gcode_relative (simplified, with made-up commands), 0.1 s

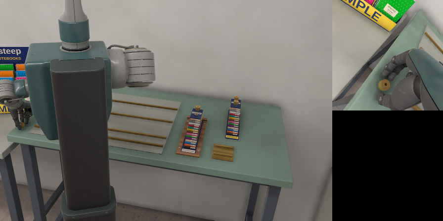R 475 236 13, 0 -1 -100, 96 -29 0, 30, tips 15 24 125, 24 69 126, 6 70 125, -10 40 66, -22 39 60. Base. Camera -854 7 768, 84 -24 -48, -25 -97 4

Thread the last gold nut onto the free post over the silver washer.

G91 G1 X0.0 Y0.0 Z0.0 A0.0 B0.0 C0.0 S19.8
M100 (index) 0.0 -0.9 0.0
M100 (middle) 0.0 -1.4 -0.7
